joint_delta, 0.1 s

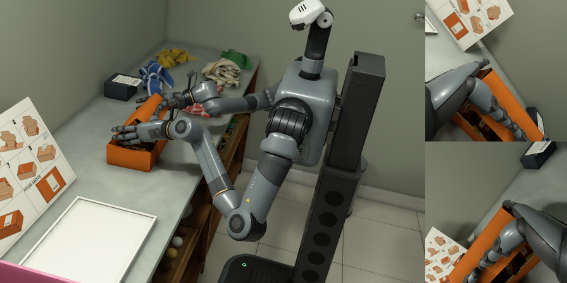R joints 21 42 -45 124 0 -49 150, 576 -13 957, 43 88 -20, 80 -48 -36, 96, tips 19 -14 121, 33 143 97, 6 155 100, -21 136 105. L joints 4 31 -31 130 -7 -54 138, 565 83 961, 59 -79 -18, -71 -61 35, 96, tips 17 14 122, 33 -143 96, 6 -153 101, -21 -138 103. Torso joints 585. Base. Camera 6 1368 1723, 20 -84 -51, -95 -29 11

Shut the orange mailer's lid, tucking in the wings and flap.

R501500499496504506497500t498503501i500500500m500505493r500498501 L455569546546559537489500t500500501m500501500r501503503 B500500500
